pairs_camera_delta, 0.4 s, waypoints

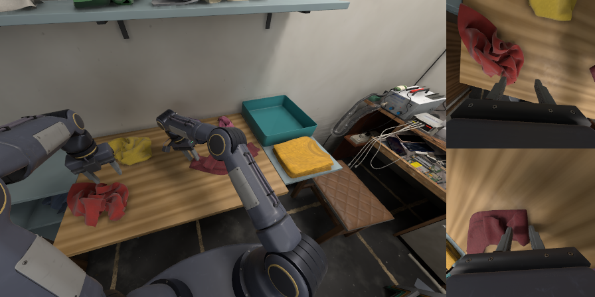R -145 46 791, 35 72 60, -88 3 47, 34. L -403 94 569, 0 68 73, 86 -37 34, 60. Base. Camera 1422, 0 -68 -73

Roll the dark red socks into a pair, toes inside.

R: position x=+3 y=+6 z=+6 rotation rx=+0.1 ry=-0.1 rz=+0.1 grip=-3 | L: position x=+0 y=+0 z=+0 | base forward=+0 left=+0 turn_left=+0.0
